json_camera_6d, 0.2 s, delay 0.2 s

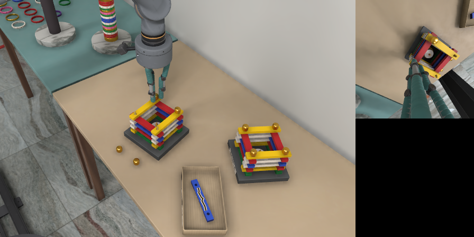R -69 -74 950, -3 68 73, 57 61 -55, 18. Camera 760, 4 -68 -73
{"arm": {"position": [-0.069, -0.074, 0.950], "rotation": [0.822, -0.402, 0.403, 0.568, 0.612, -0.550], "gripper": 0.018}}

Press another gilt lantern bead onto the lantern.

{"arm": {"position": [-0.069, -0.074, 0.950], "rotation": [0.822, -0.402, 0.402, 0.568, 0.612, -0.550], "gripper": 0.034}}
